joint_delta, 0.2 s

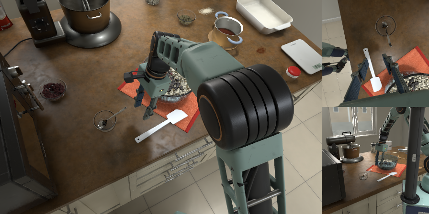R joints -53 32 -18 95 26 59 62, 388 364 135, -16 14 -98, 64 77 1, 50. Torso joints 432. Camera -9 242 818, 53 8 -85, 29 -95 9

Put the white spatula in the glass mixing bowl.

R454483450570439429502500
